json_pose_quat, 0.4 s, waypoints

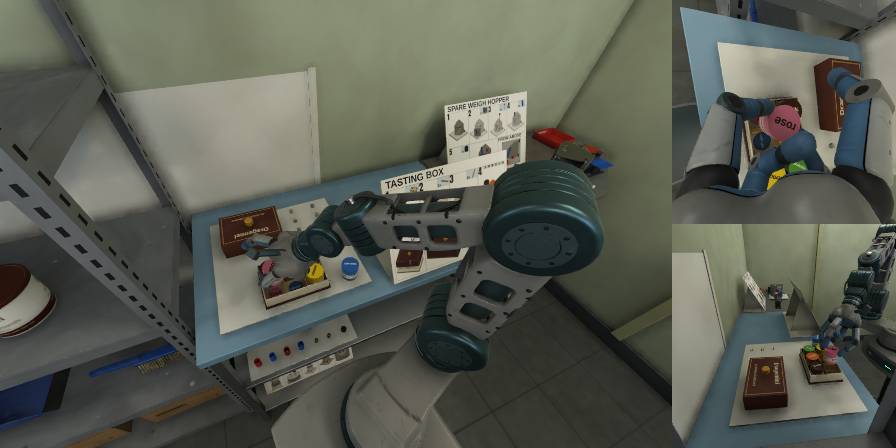R 441 76 125, 50 37 -78, 60 -80 0, 43, tips 0 -31 158, 83 0 158, 0 32 159, 24 0 98. Base. Camera 25 126 673, 62 -34 -71, -47 -88 0
{"arm": {"position": [0.441, 0.076, 0.125], "rotation": [0.102, -0.896, -0.299, -0.312], "gripper": 0.043, "thumb": [0.000, -0.031, 0.158], "index": [0.083, 0.000, 0.158], "middle": [0.000, 0.032, 0.159], "ring": [0.024, 0.000, 0.098]}, "base": [0.000, 0.000, 0.000]}

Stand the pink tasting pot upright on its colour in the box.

{"arm": {"position": [0.434, 0.088, 0.105], "rotation": [0.109, -0.892, -0.311, -0.310], "gripper": 0.028, "thumb": [0.000, -0.022, 0.155], "index": [0.082, 0.000, 0.157], "middle": [0.000, 0.019, 0.154], "ring": [0.024, 0.000, 0.099]}}
